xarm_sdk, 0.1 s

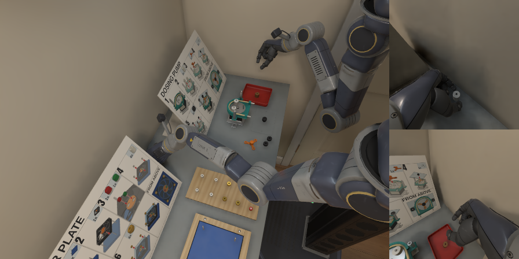R 371 -379 988, 35 24 -91, 57 -82 0, 15, tips 15 26 124, 15 68 126, 6 43 74, -10 40 66, -21 39 60. L 693 101 820, 53 -25 -81, -43 -90 0, 17, tips 15 -24 124, 15 -69 125, 6 -43 74, -10 -40 66, -21 -39 60. Base. Camera 263 444 1635, 30 -51 -81, -92 -39 -9
right.set_servo_cartesian([371.2, -378.6, 987.7, -180.0, -25.1, 34.9])
right.set_gripper_position(130)
right.move_thumb(14.9, 25.7, 124.0)
right.move_index(14.8, 67.7, 125.6)
right.move_middle(5.9, 43.1, 73.9)
right.move_ring(-9.9, 40.4, 65.8)
right.move_little(-21.3, 39.4, 59.6)
left.set_servo_cartesian([693.4, 100.5, 819.5, -180.0, -35.9, -25.6])
left.set_gripper_position(153)
left.move_thumb(14.7, -23.7, 124.4)
left.move_index(15.1, -68.8, 125.1)
left.move_middle(6.5, -43.3, 74.3)
left.move_ring(-10.1, -39.8, 66.3)
left.move_little(-21.4, -39.0, 59.5)
base.move(0.0, 0.0, 0.0)

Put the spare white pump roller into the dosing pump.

right.set_servo_cartesian([371.3, -378.4, 987.6, -180.0, -25.1, 34.9])
right.set_gripper_position(128)
right.move_thumb(14.9, 25.5, 124.0)
right.move_index(14.6, 67.3, 125.5)
right.move_middle(6.2, 43.0, 73.8)
right.move_ring(-10.0, 40.4, 65.7)
right.move_little(-21.1, 39.5, 59.6)
left.set_servo_cartesian([693.3, 100.9, 819.7, -180.0, -35.9, -25.5])
left.set_gripper_position(140)
left.move_thumb(14.7, -26.3, 124.4)
left.move_index(15.0, -67.4, 125.1)
left.move_middle(6.4, -43.5, 74.9)
left.move_ring(-10.1, -39.9, 66.5)
left.move_little(-21.1, -39.0, 59.9)
base.move(-0.1, 0.0, 0.0)
